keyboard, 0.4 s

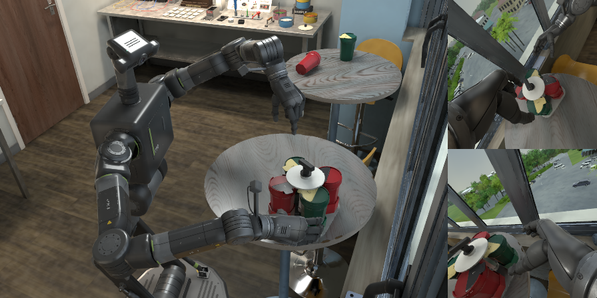R 156 816 800, 36 53 77, 91 0 -42, 92, tips 15 -7 124, 21 100 125, 4 100 126, -12 101 121, -28 101 104. L 141 677 1048, 0 100 0, -52 0 85, 48, tips 15 -4 124, 15 -90 126, 6 -43 75, -10 -40 66, -21 -39 60. Base. Camera 2014, -3 59 81, 100 6 0

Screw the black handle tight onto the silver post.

R> a1 r1 s2 x1 L> r1 w1
